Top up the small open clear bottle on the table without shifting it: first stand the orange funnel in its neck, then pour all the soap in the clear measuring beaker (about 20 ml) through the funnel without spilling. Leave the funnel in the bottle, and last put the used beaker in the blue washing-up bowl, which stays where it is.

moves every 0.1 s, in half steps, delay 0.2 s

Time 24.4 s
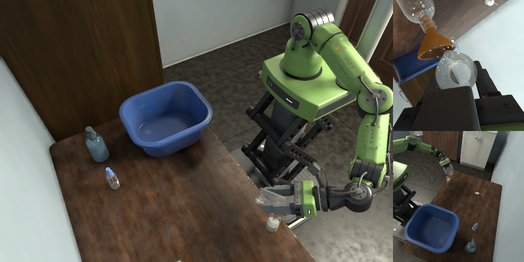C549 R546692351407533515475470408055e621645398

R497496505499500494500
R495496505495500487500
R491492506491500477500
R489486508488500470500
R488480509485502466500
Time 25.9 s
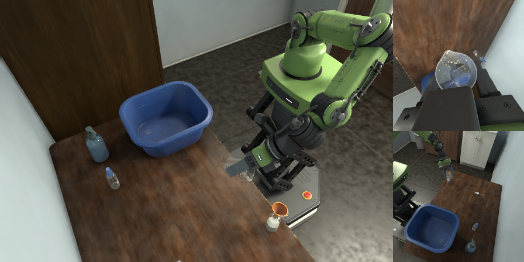C549 R523679372436577505437452439055e601594402

R440492567470522484500
R438494568470522484500
R438494566470522484500
R438496566472522483500
R438498568472522483500
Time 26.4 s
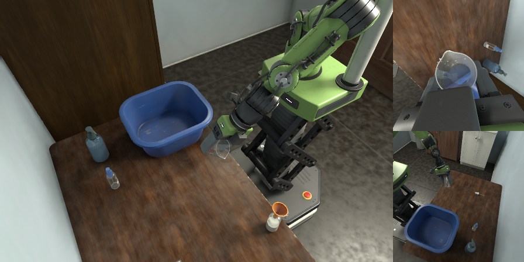C549 R507678389448586495420450466055e581583409

R438500568470522486500
R438502566470522484500
R440504566470522484500
R440506566470522484500
R438510566470522484500
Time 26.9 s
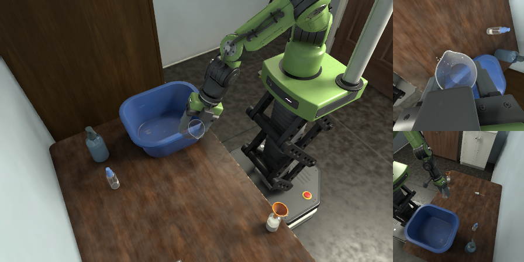C549 R490679406459589481410458496055e558580421

R438510564470522484500
R438514566470522484500e415532564
R440518566470522484500
R440522566470522486500
R442526563470522486500
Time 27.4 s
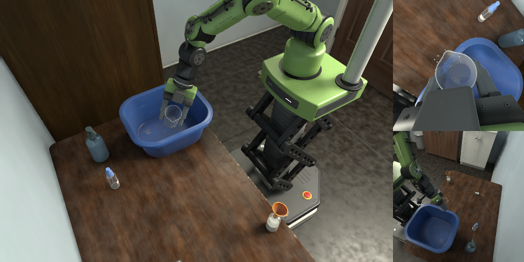C549 R474683422467588465406474524055e535586438

R443534561470524484500
R446542556472522483500
R453560551475518487500
R461580541480514492500
R479598525489510496500
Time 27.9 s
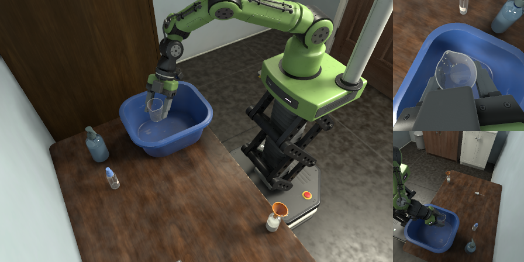C549 R459693437471582450411496545055e518603460

R491606508
R500598500
R504582497
R502560502
R502538500500500500500
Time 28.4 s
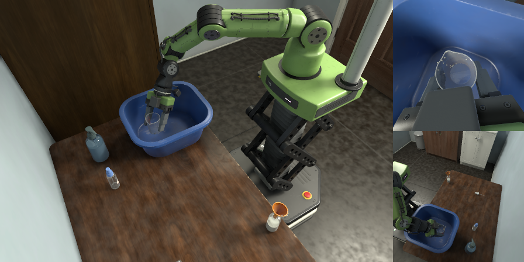C549 R456718440471580448413500549055e512626468

R502520500
R502510500500500500525
hold
hold
hold
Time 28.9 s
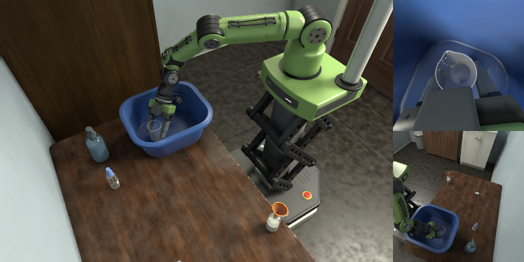C549 R456725440471580447413500549055e512631469

hold
R502498502
hold
hold
hold
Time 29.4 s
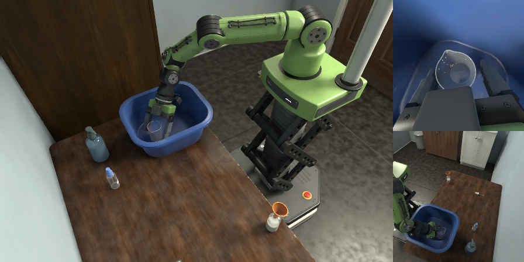C549 R456725440471580447413500549080e512631469

hold
R502498500
hold
hold
R504486501
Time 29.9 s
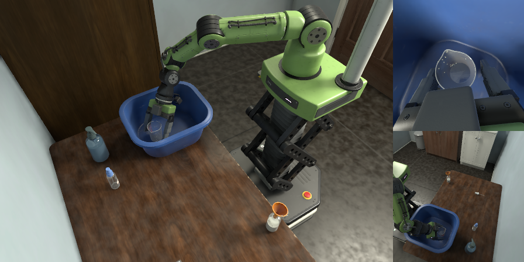C549 R456725440471580447413500549080e512631469

R505472503
R506450507
R508434511
R509416512e508432490
R508406511
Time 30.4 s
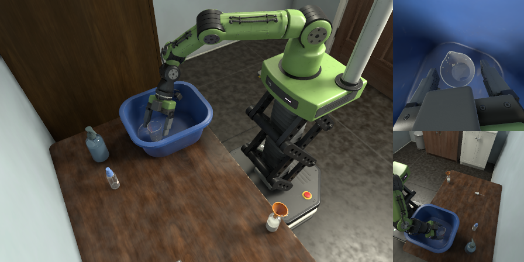C549 R457716441470580448413500549080e512623468

R506402509
R507402507
R506408507
R505420503
R502442502
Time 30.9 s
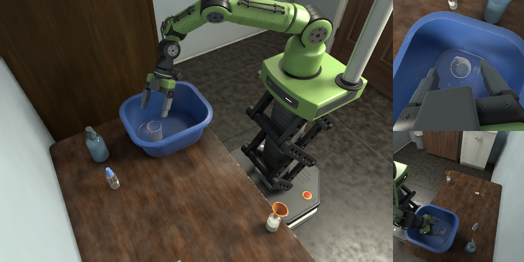C549 R458692443470580448413500549080e517604467

R502464502
R500482502
hold
R502498500
hold
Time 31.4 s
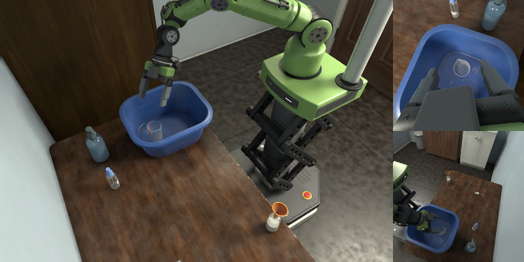C549 R458683444471580448413500549080e519598467

hold
hold
hold
hold
hold
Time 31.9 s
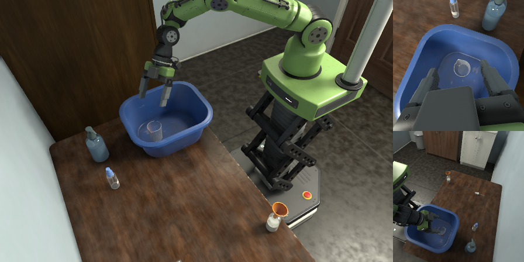C549 R459684444471580447413500549080e519598467

hold
hold
hold
hold
hold
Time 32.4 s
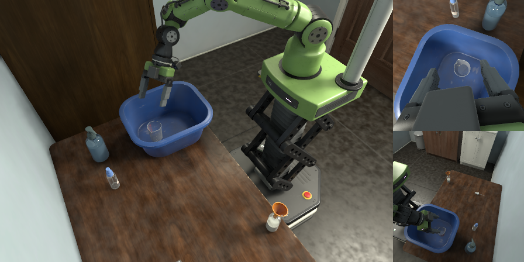C549 R459684444471580447413500549080e519598467

hold
hold
hold
hold
hold
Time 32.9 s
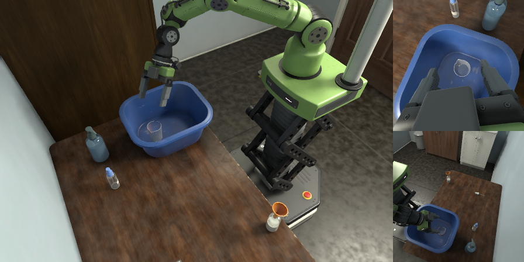C549 R459684444471580447413500549080e519598467

done
